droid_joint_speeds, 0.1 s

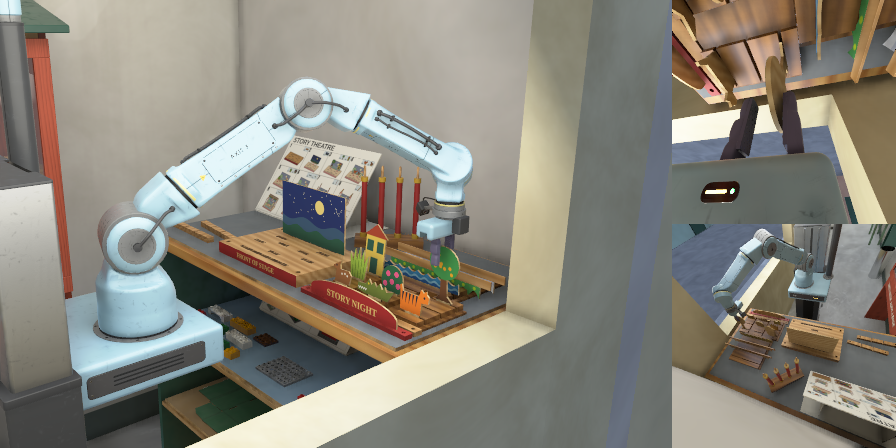R joints 18 50 -16 71 -6 72 35, 625 -285 134, 0 0 -100, 100 0 0, 30. Torso joints 587. Camera -467 -1150 603, 64 71 -28, 75 -67 1

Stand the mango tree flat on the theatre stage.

[0.00, -0.01, 0.00, 0.01, 0.01, -0.02, 0.00, 0.58, 0.000]
